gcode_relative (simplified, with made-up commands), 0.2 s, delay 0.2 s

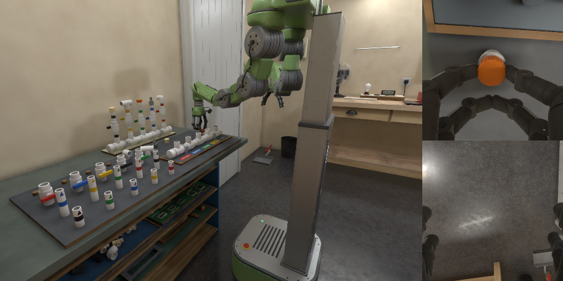R 261 -543 164, 0 -1 -100, 99 -16 0, 126, tips 18 -74 147, 18 74 147, -18 74 147, -18 -74 147. L 553 -17 59, 0 0 -100, -4 100 0, 22, tips 18 17 145, 18 -20 146, -18 -5 141, -18 5 141. Base. Camera -232 1053 417, 52 -80 -31, -84 -54 -2

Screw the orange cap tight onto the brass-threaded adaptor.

T2 G91 G1 X-4.3 Y-5.5 Z-0.1 A-0.1 B0.1 C-22.3 S7.1
